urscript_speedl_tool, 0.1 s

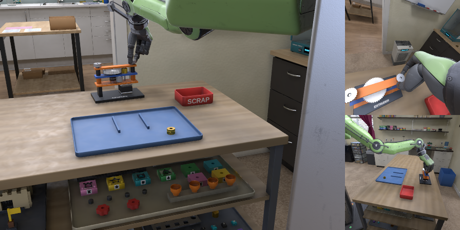R -136 257 1216, -26 97 -2, 34 11 93, 12, tips 15 27 124, 15 64 125, 7 44 72, -10 40 63. Base. Camera 1245, 0 36 93, 100 1 0

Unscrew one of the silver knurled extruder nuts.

speedl(in_tool([0.005, -0.001, 0.000, 0.13, -1.02, -1.46]), a=5)
rq_move(255)
set_thumb([0.001, 0.012, -0.005])
set_index([0.002, -0.027, -0.007])
set_middle([0.000, 0.000, -0.009])
set_ring([0.000, 0.000, 0.000])
set_base([0.000, 0.000, 0.00])
